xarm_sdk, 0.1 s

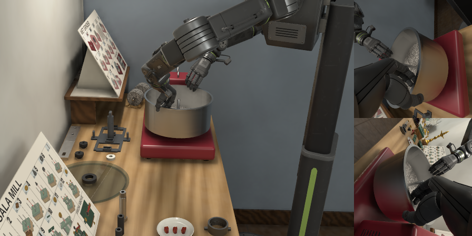R 396 -58 196, 37 7 -93, -11 99 3, 23, tips 14 22 104, 18 58 105, 3 58 105, -10 58 102, -23 60 91. L 421 203 199, 35 -8 -93, 34 94 5, 24, tips 13 -21 104, 18 -58 106, 4 -58 105, -10 -58 102, -23 -60 92. Base. Camera -145 1520 795, 33 -85 -40, -92 -38 5
right.set_servo_cartesian([396.2, -57.5, 196.4, 178.0, 22.2, -174.2])
right.set_gripper_position(241)
right.move_thumb(13.6, 22.2, 104.4)
right.move_index(17.5, 57.8, 105.1)
right.move_middle(3.4, 57.5, 105.3)
right.move_ring(-10.4, 58.1, 101.8)
right.move_little(-22.7, 59.6, 91.3)
left.set_servo_cartesian([421.4, 202.8, 198.5, 176.9, 20.6, 158.8])
left.set_gripper_position(257)
left.move_thumb(13.0, -20.9, 103.9)
left.move_index(17.8, -57.7, 105.6)
left.move_middle(3.7, -57.9, 105.2)
left.move_ring(-10.4, -58.3, 101.7)
left.move_little(-23.2, -59.9, 91.7)
base.move(0.0, 0.0, 0.0)

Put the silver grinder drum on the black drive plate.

right.set_servo_cartesian([396.3, -58.1, 232.9, 178.0, 22.1, -174.1])
right.set_gripper_position(269)
right.move_thumb(11.6, 20.1, 104.5)
right.move_index(17.6, 58.4, 105.1)
right.move_ring(-10.4, 58.2, 101.7)
right.move_little(-22.8, 59.4, 91.3)
left.set_servo_cartesian([421.5, 202.2, 232.9, 176.9, 20.5, 158.8])
left.move_thumb(12.8, -21.0, 104.0)
left.move_index(17.9, -58.2, 105.3)
left.move_middle(3.7, -57.8, 105.3)
left.move_ring(-10.5, -58.2, 101.7)
left.move_little(-23.2, -59.2, 91.6)
base.move(-0.1, 0.0, 0.0)
